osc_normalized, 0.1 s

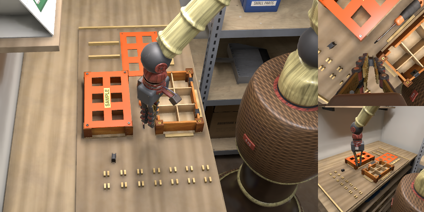R 519 -141 124, -2 -7 -100, -91 -41 5, 12. Base. Camera 978 623 1208, -35 -55 -75, -87 48 5

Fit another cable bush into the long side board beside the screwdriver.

[-0.061, -0.057, 0.000, -0.021, 0.021, -0.260, 1.00, 0.000, 0.000, 0.000]
